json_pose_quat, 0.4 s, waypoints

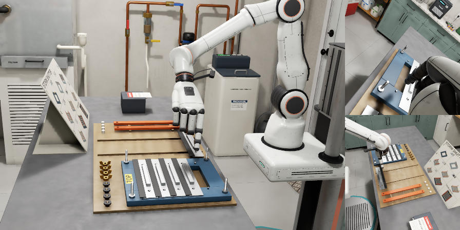R 466 99 98, 2 1 -100, 0 100 1, 97, tips 22 -14 176, 21 147 177, 9 62 105, -14 58 93, -31 55 84. Base. Camera 796 1361 645, -19 -92 -34, -98 18 5
{"arm": {"position": [0.466, 0.099, 0.098], "rotation": [0.008, -0.002, 1.000, 0.007], "gripper": 0.097, "thumb": [0.022, -0.014, 0.176], "index": [0.021, 0.147, 0.177], "middle": [0.009, 0.062, 0.105], "ring": [-0.014, 0.058, 0.093], "little": [-0.031, 0.055, 0.084]}, "base": [0.000, 0.000, 0.000]}

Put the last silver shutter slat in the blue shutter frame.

{"arm": {"position": [0.432, -0.021, 0.073], "rotation": [-0.001, -0.001, 1.000, 0.002], "index": [0.022, 0.147, 0.177], "middle": [0.009, 0.062, 0.104], "ring": [-0.014, 0.057, 0.093], "little": [-0.030, 0.055, 0.084]}}
